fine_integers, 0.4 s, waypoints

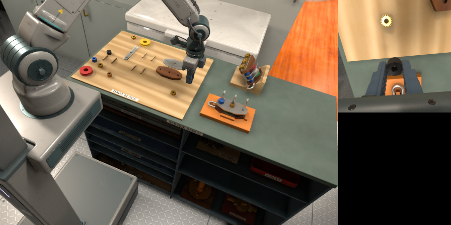R 436 -371 922, 0 0 -100, 100 -4 0, 23. Base. Camera -315 -535 1585, 62 20 -76, 38 -92 7
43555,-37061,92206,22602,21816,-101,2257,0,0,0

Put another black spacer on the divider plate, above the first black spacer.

42906,-52753,97032,22601,21837,-112,0,3,0,0
